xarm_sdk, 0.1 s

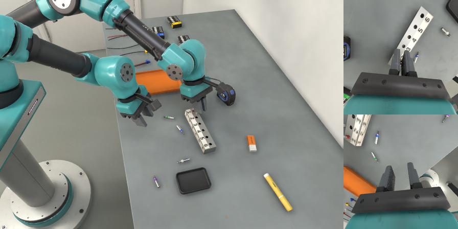R 654 -11 111, 36 -3 -93, -32 -94 -9, 32. L 830 75 91, 29 -27 -92, -68 -74 0, 8. Camera 779 -514 759, -5 63 -77, 99 12 4
right.set_servo_cartesian([653.7, -11.1, 110.5, -174.4, -20.7, -20.8])
right.set_gripper_position(289)
left.set_servo_cartesian([830.1, 75.0, 90.8, -180.0, -23.2, -42.7])
left.set_gripper_position(72)

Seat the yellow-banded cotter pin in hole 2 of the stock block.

right.set_servo_cartesian([647.9, -8.7, 108.5, -179.0, -22.1, -16.1])
left.set_servo_cartesian([830.1, 74.9, 76.8, -179.6, -22.9, -42.4])
left.set_gripper_position(0)
